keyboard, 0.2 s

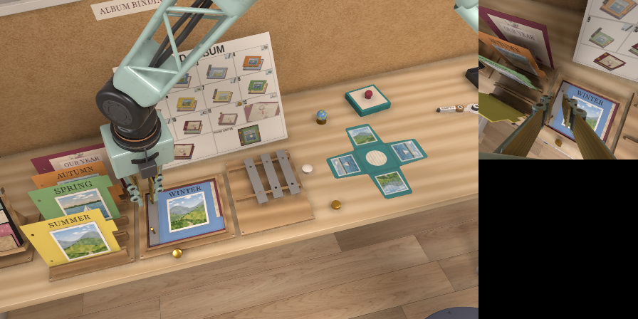R -299 691 502, -24 96 10, 87 17 46, 22. Base. Camera 778, -8 76 65, 99 11 0

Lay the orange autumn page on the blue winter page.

> a1 r9 w10 i6 q9 j7
